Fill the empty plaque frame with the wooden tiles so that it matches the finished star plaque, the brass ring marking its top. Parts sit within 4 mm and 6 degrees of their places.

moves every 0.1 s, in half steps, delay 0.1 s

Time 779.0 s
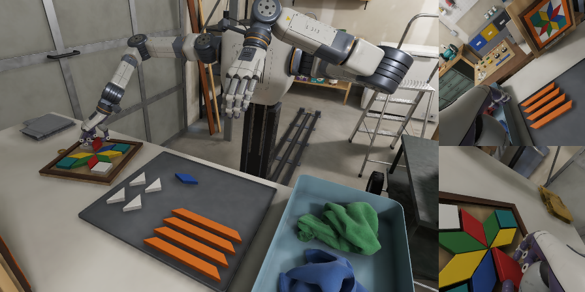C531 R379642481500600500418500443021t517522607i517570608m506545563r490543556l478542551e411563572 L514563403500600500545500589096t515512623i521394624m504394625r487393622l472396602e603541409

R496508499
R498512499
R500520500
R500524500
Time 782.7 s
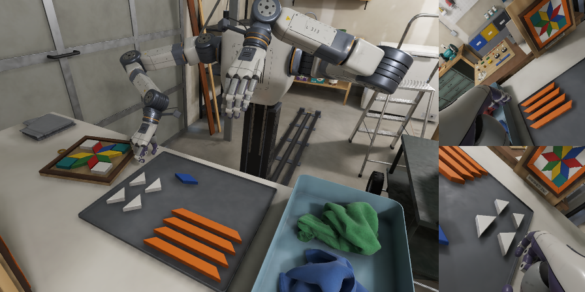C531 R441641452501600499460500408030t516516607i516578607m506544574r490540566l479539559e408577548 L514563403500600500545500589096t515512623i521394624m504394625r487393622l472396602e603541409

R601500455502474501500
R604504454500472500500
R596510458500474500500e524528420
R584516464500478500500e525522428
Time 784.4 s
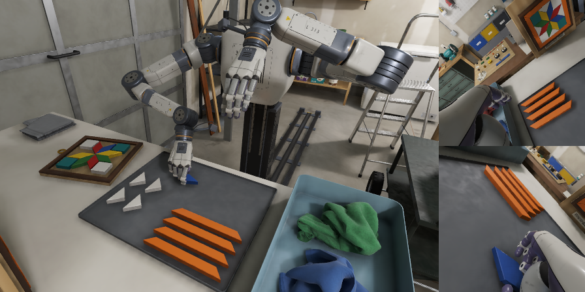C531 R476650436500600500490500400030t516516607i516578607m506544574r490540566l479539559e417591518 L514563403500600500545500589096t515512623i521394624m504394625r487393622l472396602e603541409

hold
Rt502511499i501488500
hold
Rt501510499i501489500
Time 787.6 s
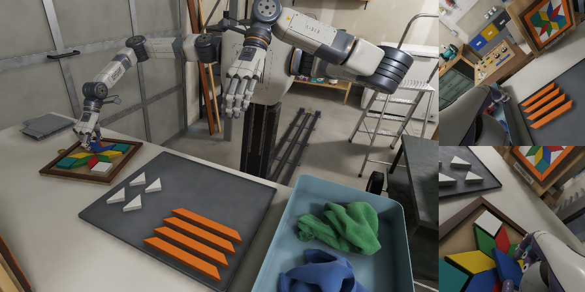C531 R379640472500600500482500402021t517522607i517570608m506545563r490543556l478542551e410564568 L514563403500600500545500589096t515512623i521394624m504394625r487393622l472396602e603541409

R458510515502502501500
R479510507
R492506504
R496504502
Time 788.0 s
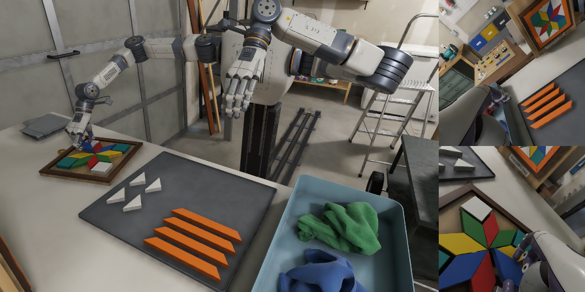C531 R371642475500600500481500402021t517522607i517570608m506545563r490543556l478542551e409564566 L514563403500600500545500589096t515512623i521394624m504394625r487393622l472396602e603541409

hold
hold
hold
R500506500498502496500
R499514502496506492500
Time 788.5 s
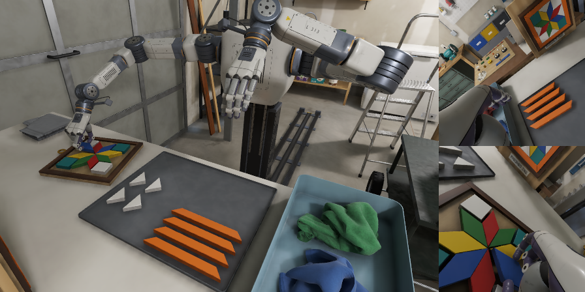C531 R370643475500600501481501402021t517522607i517570608m506545563r490543556l478542551e409564566 L514563403500600500545500589096t515512623i521394624m504394625r487393622l472396602e603541409

R499520502498504493500
R500518500500502497500
R504512498
R505506496
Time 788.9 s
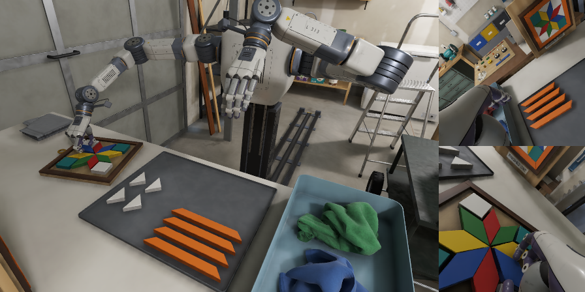C531 R371646475504600499479500402021t517522607i517570608m506545563r490543556l478542551e409565565 L514563403500600500545500589096t515512623i521394624m504394625r487393622l472396602e603541409

R505502496
R505500496
hold
hold
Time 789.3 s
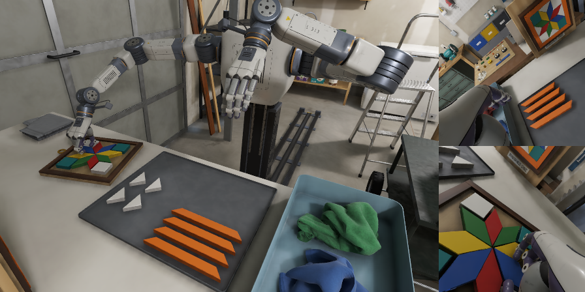C531 R372647475504600499478500402021t517522607i517570608m506545563r490543556l478542551e409566564 L514563403500600500545500589096t515512623i521394624m504394625r487393622l472396602e603541409

R500500500
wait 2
Rt501506498i501494498
Rt499500500i500499500
Rt500498500i500502500
Rt499495500i499505500
Rt499493501i499508500m500499503r500499502l500499501
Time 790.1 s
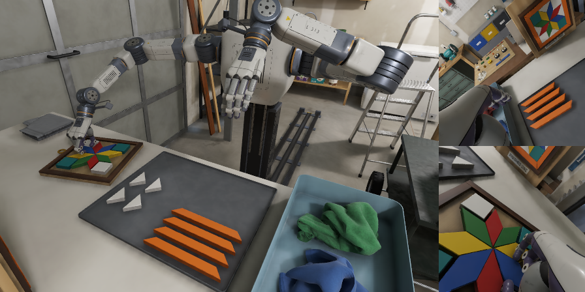C531 R372647475504600499478500402021t517522607i517571608m506545563r490543556l478542551e409566564 L514563403500600500545500589096t515512623i521394624m504394625r487393622l472396602e603541409

Rt499496500m500499507r500497503l501497503
Rm500499509r500499505l501498505
Rt499500500r500499503l500499503
R500496500t501500500m500500505r500501505l500500502
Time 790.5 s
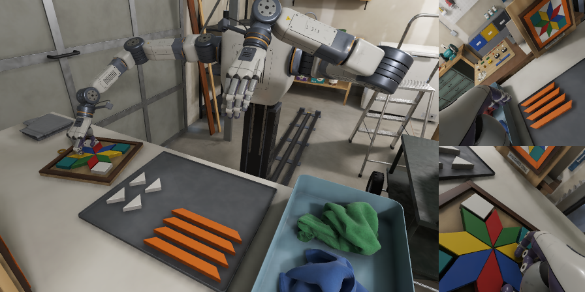C531 R372647475504600499478500402030t516516607i516578608m506544569r490541559l479539554e409566564 L514563403500600500545500589096t515512623i521394624m504394625r487393622l472396602e603541409

R500488500i499500500r500499505l500500502
R505480496500496500500t501500500r500499505
R516476489500490500500
R534478479500480500500l500500502
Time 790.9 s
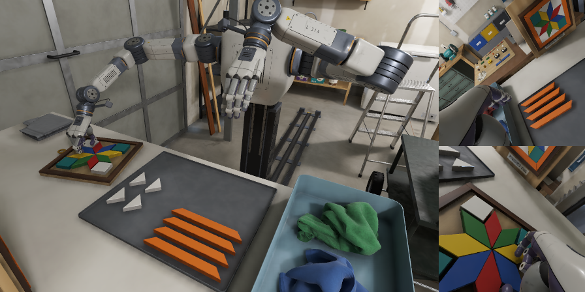C531 R372645474504600499479500402030t516516607i516578608m506544574r490540565l478539557e409565565 L514563403500600500545500589096t515512623i521394624m504394625r487393622l472396602e603541409

R557484463500468500500
R578490449500456503500
R593494438500448503500l501500501
R602498435502442501500
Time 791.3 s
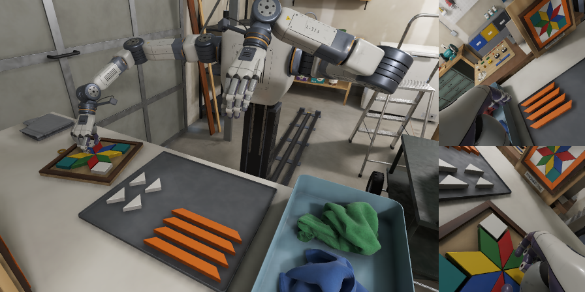C531 R383641467503600500501500400030t516516607i516578608m506544574r490540566l478539559e408566562 L514563403500600500545500589096t515512623i521394624m504394625r487393622l472396602e603541409

R602498435500440500500
R600500436499442502500e496520431
R602500435499442502500e499520423
R602502435499442502500e502520416
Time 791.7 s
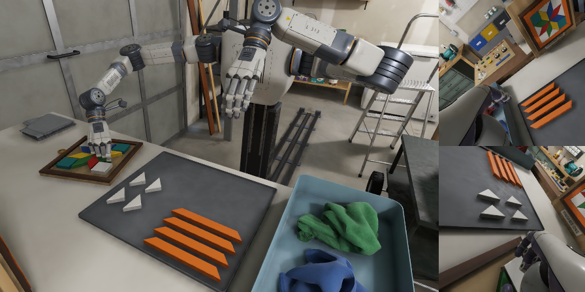C531 R404641453501600501543500410030t516516607i516578608m506544574r490540566l479539559e407570550 L514563403500600500545500589096t515512623i521394624m504394625r487393622l472396602e603541409

R602504435500442500500
R596508438500446500500
R584514444497452500500
R566518458497462500500
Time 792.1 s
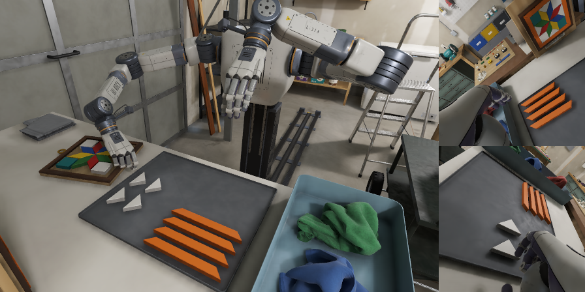C531 R426641439500600501576500435030t516516607i516578608m506544574r490540566l479539559e409575531 L514563403500600500545500589096t515512623i521394624m504394625r487393622l472396602e603541409

R544520473500474500500
R524516486500486500500
hold
R500502500
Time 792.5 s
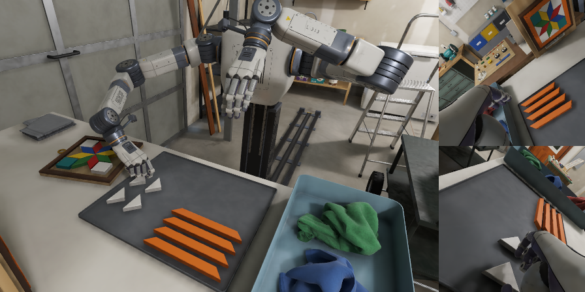C531 R436645432500600500588500453030t516516607i516578608m506544574r490540566l479539559e412580520 L514563403500600500545500589096t515512623i521394624m504394625r487393622l472396602e603541409

hold
hold
R500512500
R500522500e502502497
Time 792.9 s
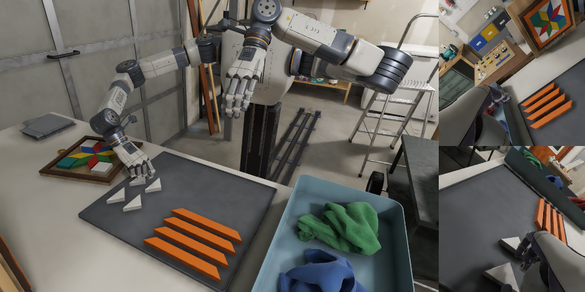C531 R436646432500600500588500453030t516516607i516578608m506544574r490540566l479539559e412580520 L514563403500600500545500589096t515512623i521394624m504394625r487393622l472396602e603541409

R500524500500498500500
R498516499
R500510500
R500502500
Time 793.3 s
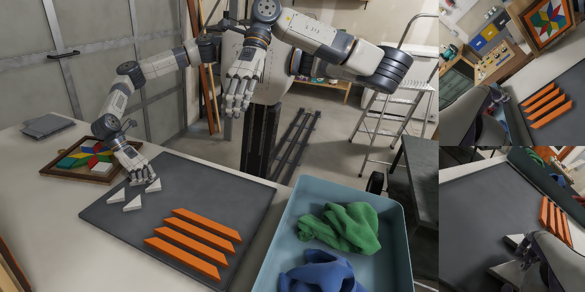C531 R436650432500600500589500454030t516516607i516578608m506544574r490540566l479539559e413581519 L514563403500600500545500589096t515512623i521394624m504394625r487393622l472396602e603541409

hold
hold
Rt500503499i501494499
Rt501511499i502488500
Rt501513499i501488500
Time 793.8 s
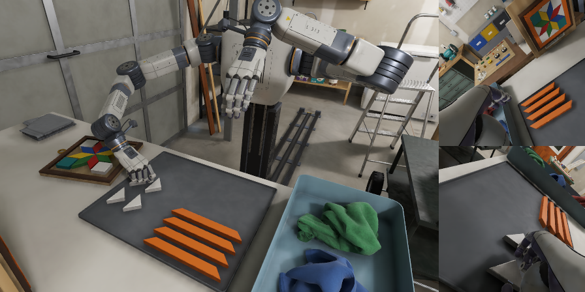C531 R436650432500600500589500454027t516517607i516575608m506544574r490540566l479539559e413581519 L514563403500600500545500589096t515512623i521394624m504394625r487393622l472396602e603541409

Rt500502500i500500499
Rt500502499i500499498m500500498r500500498l500500499
Rt500503498i501497497m500500497r500500497l500500497
Rt500505498i500495499m500500497
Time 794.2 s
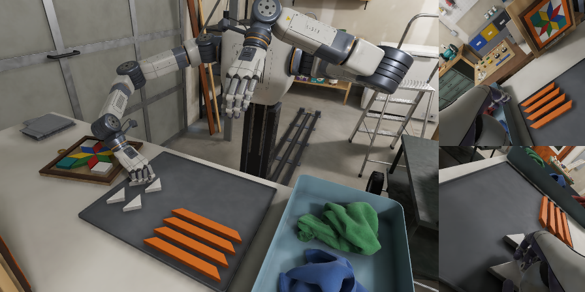C531 R436650432500600500589500454020t517523607i517571607m506544573r490540565l479539559e413581519 L514563403500600500545500589096t515512623i521394624m504394625r487393622l472396602e603541409

R500492500m500500497r500500497
R500480500500502500500t500504499i500496499m500500497r500500497l501501498
R498464503500508500500t500502500i500498500m500500497l501501498
R495454506500514500500i500498499m500500497r500501498l500501498
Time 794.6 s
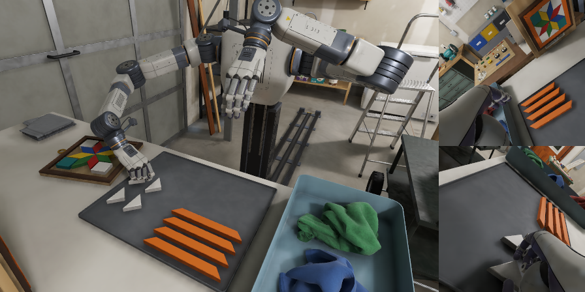C531 R436647432500600500588500453020t517523606i517571608m507544569r490540562l479540555e413580519 L514563403500600500545500589096t515512623i521394624m504394625r487393622l472396602e603541409

R486458512500528500500
R482472516500542500500t500503499i500497499
R476484522500554500500
R473492525500560500500e485472559
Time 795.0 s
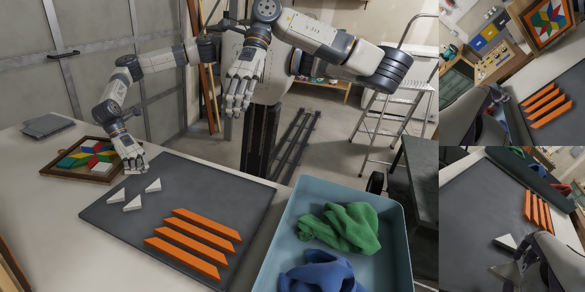C531 R433640435500600500574500433020t517523607i517571607m507544566r490541560l479540554e410576527 L514563403500600500545500589096t515512623i521394624m504394625r487393622l472396602e603541409

R473496525500562500500m500500501
R473498525498564499500i501496499r499501499
R473500525498564499500t501504499m500501500
R473500525501564498500t501505499i501495499m500501498r500501498l500501499
